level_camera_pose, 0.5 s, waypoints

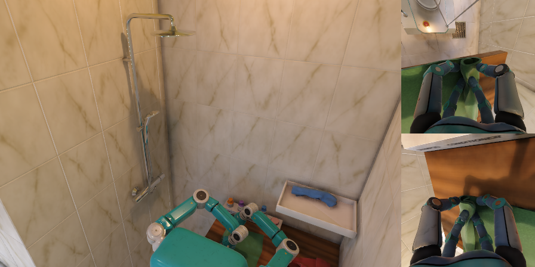R 209 1327 1143, -42 88 24, 21 35 -91, 31, tips 0 -29 123, 29 0 123, 0 16 126, -6 0 122. L 124 1331 971, -41 89 23, -89 -33 -31, 30, tips 0 29 123, 29 0 123, 0 -15 125, -9 0 124. Base. Camera 1357, 0 49 87, 100 0 0
R552832536458588524521535409031t500500500i500500500m500500500r500500500 L531833493459589523411467469030t500500500i500500500m500500500r500500500 B500500500

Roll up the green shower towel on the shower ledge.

R553832535458588523521535409055t500497500i502500500m500521494r465500499 L532833492460589523411467469054t500502500i502500500m500478496r469500497
